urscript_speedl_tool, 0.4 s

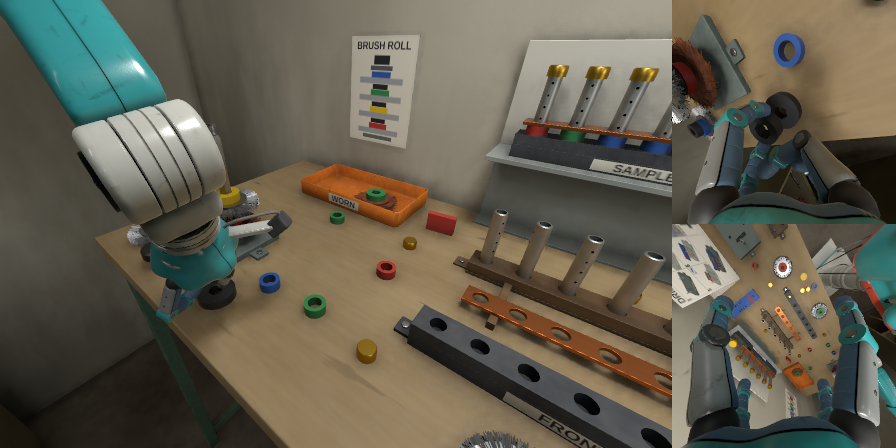R 369 -254 30, 0 100 0, -88 0 47, 126, tips 0 -73 123, 72 0 123, 0 72 123, -72 0 123. L -161 260 282, -18 90 41, 89 32 -32, 0, tips 0 -23 85, 29 0 126, 0 -30 126, -19 0 91. Base. Head 28 31. Camera 305, 0 52 85, 100 0 0

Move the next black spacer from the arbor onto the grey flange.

speedl(in_tool([0.000, 0.000, 0.000, 0.00, 0.00, 0.00]), a=5) # right
rq_move(0) # right
set_thumb([0.000, 0.000, 0.000]) # right
set_index([0.000, 0.000, 0.000]) # right
set_middle([0.000, 0.000, 0.000]) # right
set_ring([0.000, 0.000, 0.000]) # right
speedl(in_tool([-0.028, 0.022, 0.063, 0.00, 0.00, 0.00]), a=5) # left
rq_move(255) # left
set_thumb([0.000, 0.000, 0.000]) # left
set_index([0.000, 0.000, 0.000]) # left
set_middle([0.000, 0.000, 0.000]) # left
set_ring([0.000, 0.000, 0.000]) # left
set_base([0.000, 0.000, 0.000])
set_head([0.00, 0.00])
